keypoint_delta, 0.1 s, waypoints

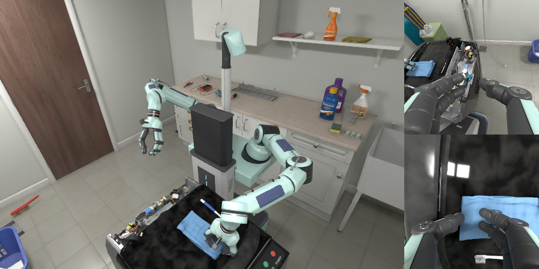R 16 891 538, -19 97 17, -75 -26 61, 29, tips 0 -26 176, 15 25 178, -15 26 178. L -316 680 937, -17 79 -59, -88 15 44, 30, tips 0 27 176, 15 -25 178, -15 -26 178. Camera 1869, -3 54 84, 100 6 0

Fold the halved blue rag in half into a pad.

R499501501496499502503502497t500503500i500497500m500497500 L500500499496500502504499498t500500501i500500500m500499500
